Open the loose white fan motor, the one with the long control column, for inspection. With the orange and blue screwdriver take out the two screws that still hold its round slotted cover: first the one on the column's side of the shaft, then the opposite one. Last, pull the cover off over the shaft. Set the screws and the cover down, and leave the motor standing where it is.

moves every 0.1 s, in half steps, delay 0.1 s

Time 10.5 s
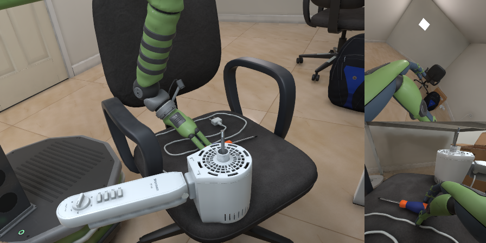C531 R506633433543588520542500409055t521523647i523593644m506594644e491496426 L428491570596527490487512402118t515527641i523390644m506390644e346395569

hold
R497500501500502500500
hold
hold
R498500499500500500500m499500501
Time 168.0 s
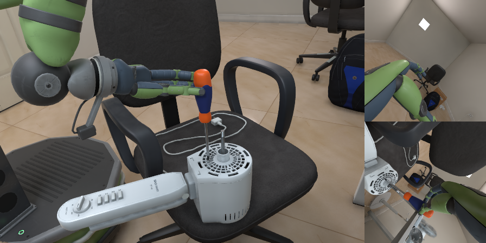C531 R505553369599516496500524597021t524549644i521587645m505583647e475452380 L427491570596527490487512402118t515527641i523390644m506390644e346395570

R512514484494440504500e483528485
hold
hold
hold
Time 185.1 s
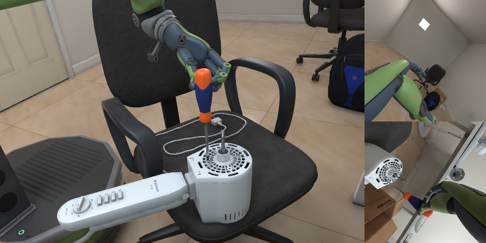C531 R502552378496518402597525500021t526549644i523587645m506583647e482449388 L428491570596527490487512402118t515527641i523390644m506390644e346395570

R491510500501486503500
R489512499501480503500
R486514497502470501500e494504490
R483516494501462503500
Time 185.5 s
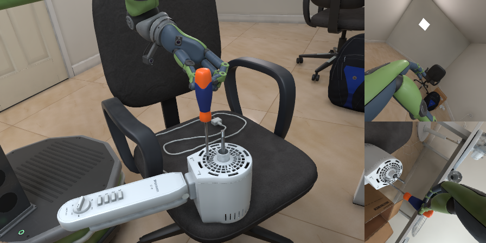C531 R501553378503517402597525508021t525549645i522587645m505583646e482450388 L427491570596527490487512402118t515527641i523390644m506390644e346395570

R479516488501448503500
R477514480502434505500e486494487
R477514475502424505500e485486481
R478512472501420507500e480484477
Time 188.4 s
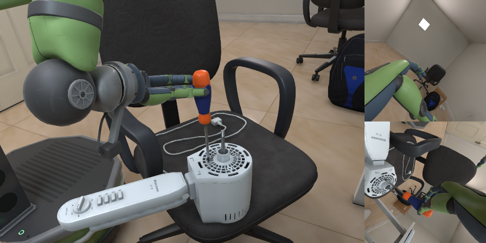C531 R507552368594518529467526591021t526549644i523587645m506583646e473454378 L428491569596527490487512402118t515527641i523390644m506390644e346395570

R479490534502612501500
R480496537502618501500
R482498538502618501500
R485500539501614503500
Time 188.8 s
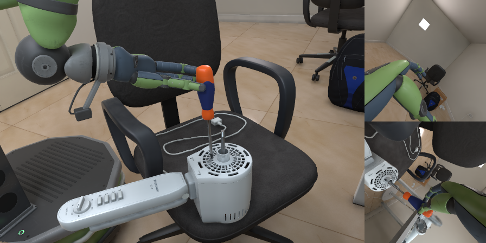C531 R505550370594517471524525594021t526549644i523587645m506583646e473443379 L427491570596527490487512402118t515527641i523390644m506390644e346395570

R491498538501608503500
R496500536501604503500
R501500534499600502500e526514524
R507500532500598500500e527524527
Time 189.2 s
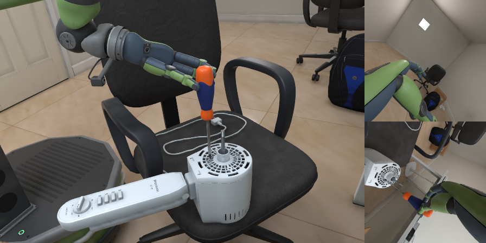C531 R502551373561518423573525564021t526549644i523587645m506583646e475442382 L428491570596527490487512402118t515527641i523390644m506390644e346395570

R511498528500598500500e523526522
R516496526500600500500e523530525
R520498523500598500500e523530522
R513500520
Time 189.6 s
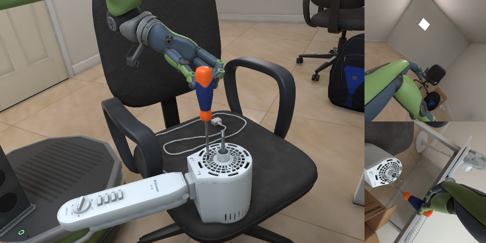C531 R502551376513518402595526518021t526549644i523587645m506583646e479445386 L428491570596527490487512402118t515527641i523390644m506390644e346395570

R504502511501534498500
hold
hold
hold
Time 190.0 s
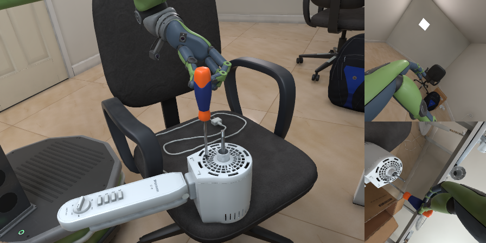C531 R501551378492518402597526497021t527549644i523587645m506583646e481449388 L428491570596527490487512402118t515527641i523390644m506390644e346395570

hold
hold
R499496497
hold
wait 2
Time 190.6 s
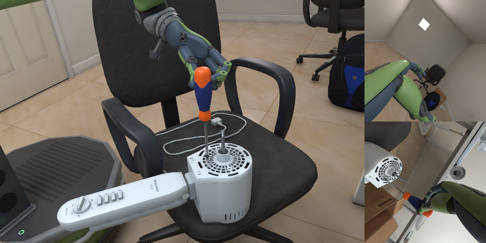C531 R502551378492518402597526497021t527549644i523587645m506583646e481449388 L428491570596527490487512402118t515527641i523390644m506390644e346395570

R500498500500498500500
R500500500
R498502499500496500500
R498504499501496498500
R497506501501496498500
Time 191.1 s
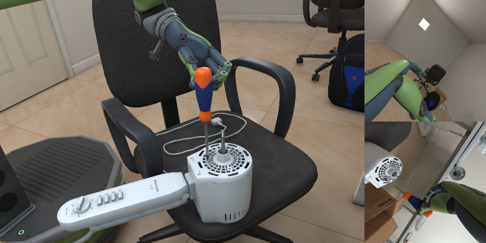C531 R502551378493518402597526498021t527549644i523587645m506583646e481449388 L428491570596527490487512402118t515527641i523390644m506390644e346395570

R496506503
hold
hold
hold
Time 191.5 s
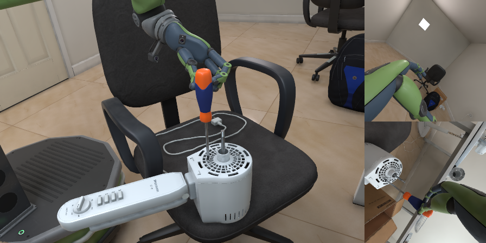C531 R502552378495518402597525500021t526549644i523587645m506583646e481449388 L427491570596527490487512402118t515527641i523390644m506390644e346395570

R497502501
R496504503499498502500
R494506504499494502500
R492508503500492500500
R490510502502486501500
R488512501502480501500e495508493
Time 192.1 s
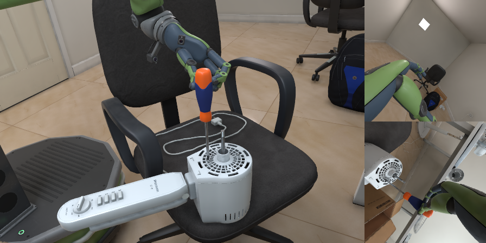C531 R502552378497517402597525502021t526549644i523587645m506583646e482450388 L428491570596527490487512402118t515527641i523390644m506390644e346395570

R485514499501470503500
R480516495501462503500
R478514487501448503500
R477514480502434505500e487488485
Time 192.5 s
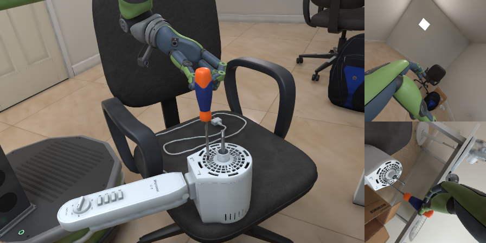C531 R501553378511517402596523515021t524549645i522587645m505583646e481450387 L427492570596527490487512402118t515527641i523390644m506390644e346395569

R477512473502424505500e483486480
R478512472501420507500e480484477
R481512471501418507500e481488480
R484512470499418506500e483492480
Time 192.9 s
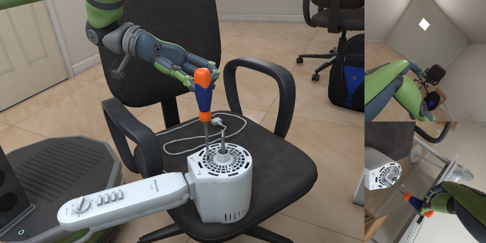C531 R501553375546516413584523548021t524549644i522587645m505583646e479448385 L427491570596527490487512402118t515527641i523390644m506390644e346395570

R487512467499416506500e486496484
R492512467499416506500e487498485
R495512469496416507500
R498512468496416507500
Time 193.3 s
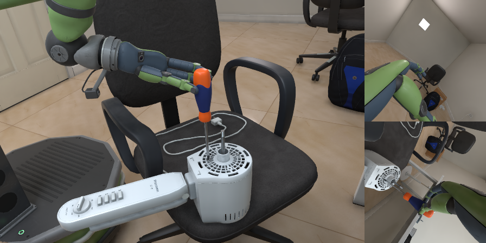C531 R502553372579516440556523580021t524549644i522587645m505583647e476447382 L427491570596527490487512402118t515527641i523390644m506390644e346395570

R502514470496416507500
R504514469496416507500
R509514473496416505500
R512514475496416505500e492536489
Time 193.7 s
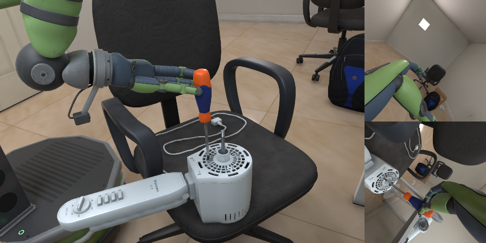C531 R503553370595516474522523595021t524549644i522587645m505583647e475449380 L427491570596527490487512402118t515527641i523390644m506390644e346395570

R516514477496416505500e487540485
R518512477494420504500e487544485
R512514484494440504500
hold
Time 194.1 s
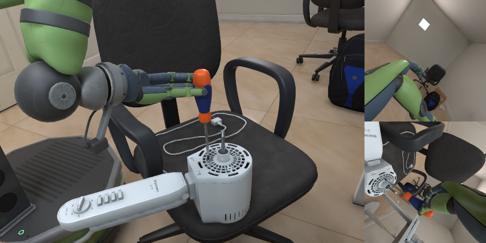C531 R506553368596516523473523594021t524549644i521587645m505583647e473454378 L427491570596527490487512402118t515527641i523390644m506390644e346395570

hold
hold
hold
hold
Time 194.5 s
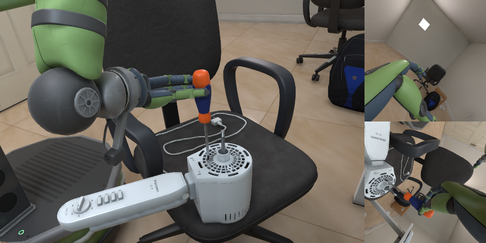C531 R507553368591517537460523589021t524549644i521587645m504583646e473457378 L427491570596527490487512402118t515527641i523390644m506390644e345395569

R498510504496502500500
R499504506496506500500
R498500508496512500500
R497496510496514500500
R498488508
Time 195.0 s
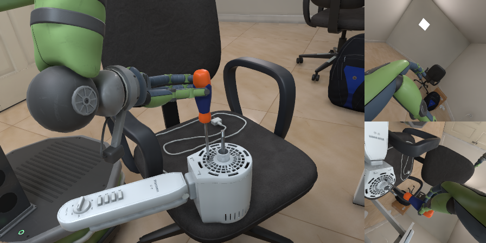C531 R507553368592517535462523589021t525549644i522587645m505583646e473456378 L427491570596527490487512402118t515527641i523390644m506390644e345395569

R497482505496510500500
R492482507496530500500
R485484513498560499500
R481490522501590498500
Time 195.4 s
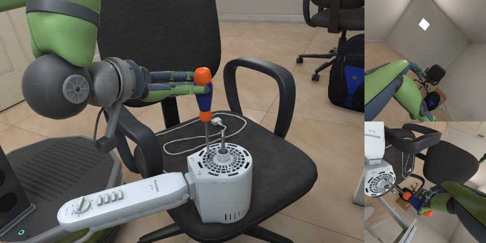C531 R507551369595518526470525592021t527549644i523587645m506583646e474451379 L428491569596527490487512402118t515527641i523390644m506390644e345395569

R481494531501608498500
R481498535500612500500
R483500539501612503500
R487500536501608503500
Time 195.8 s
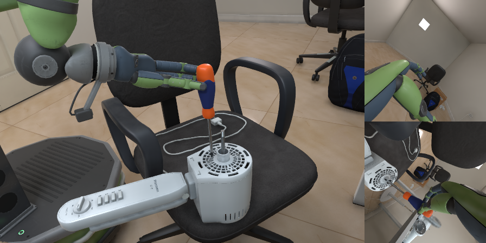C531 R505550370595517474521525594021t527549644i523587645m506583646e473442379 L427491570596527490487512402118t515527641i523390644m506390644e345395569

R493500537501604503500
R497500534500600500500e525510521
R502498532500598500500e526518524
R507498530500600500500e523522520
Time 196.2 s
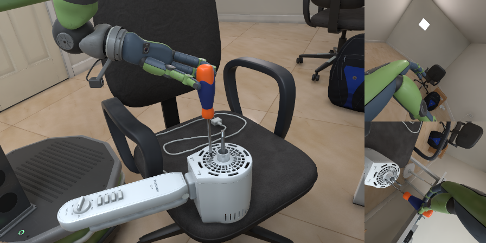C531 R503550373565518426570525567021t527549644i523587645m506583646e476441383 L428491570596527490487512402118t515527641i523390644m506390644e345395569

R513500529500600500500e526524524
R516502526500598500500e525534526
R518502522500592500500e523532522
R512506517
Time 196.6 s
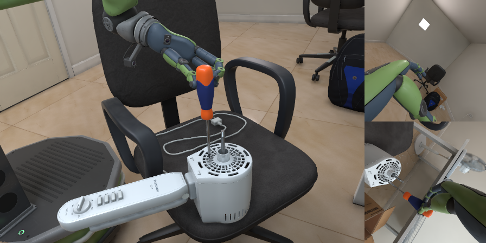C531 R502550376518518403594525522021t527549644i523587645m506583646e480445386 L428491570596527490487512402118t515527641i523390644m506390644e346395570

R505506509501530498500
R496506503501506498500
R496504498501496498500
R496506498500494500500
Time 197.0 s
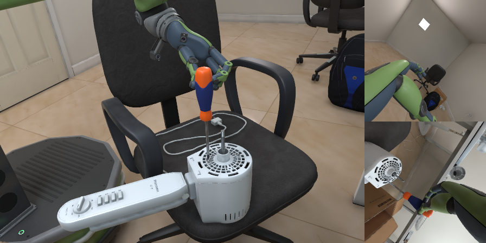C531 R502551378493518402597525497021t527549644i523587645m506583646e482449388 L428491570596527490487512402118t515527641i523390644m506390644e346395570

hold
R497504501
hold
hold
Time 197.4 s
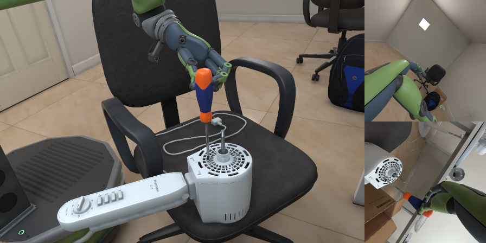C531 R502552378495518402597525500021t526549644i523587645m506583646e482449388 L427491570596527490487512402118t515527641i523390644m506390644e346395570

hold
R498498499
R498494499
R497492501
hold
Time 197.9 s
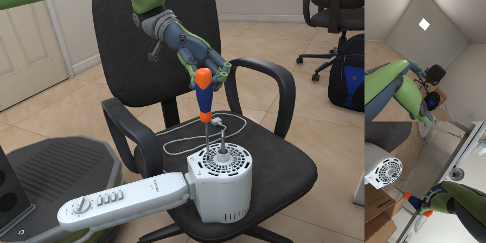C531 R502552378495518402597525500021t526549644i523587645m506583646e482449388 L428492570596527490487512402118t515527641i523390644m506390644e346395570

R497498501
R497502501
R497506501
R496506503500498500500
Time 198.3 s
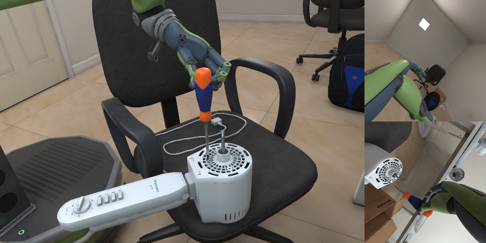C531 R502552378495518402597525500021t527549644i523587645m506583646e482449388 L428491570596527490487512402118t515527641i523390644m506390644e346395570

R495506502500496500500
R492508503502492501500
R490510502502486501500e496506494
R488512501502480501500e495510493
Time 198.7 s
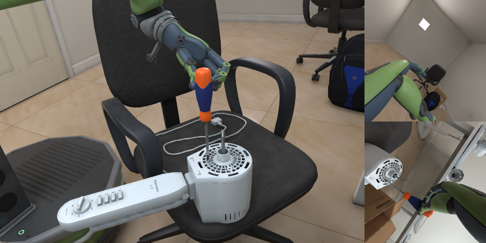C531 R502552379498518402597525502021t526549645i523587645m506583646e482450389 L427491570596527490487512402118t515527641i523390644m506390644e346395570

R484514497501472503500e492508489
R481516493501462503500
R478514487501446503500
R477514480503434504500
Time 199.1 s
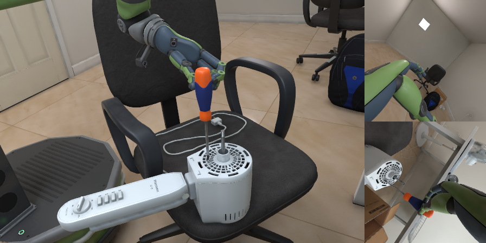C531 R501553378514517402596524517021t524549645i522587645m505583646e481450388 L427492570596527490487512402118t515527641i523390644m506390644e346395570

R477512473502424505500e484488483
R478512472501420507500e481488480
R481512471499418506500e482488478
R484512470499418506500e483494480
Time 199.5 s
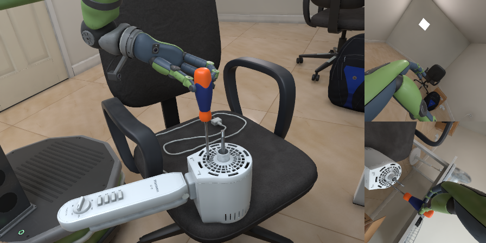C531 R501553375550516415582523553021t524549644i522587645m505583647e479448385 L427491570596527490487512402118t515527641i523390644m506390644e346395570

R487512467499416506500e483496480
R490512466499416506500
R493512468498416508500
R497512470496416507500
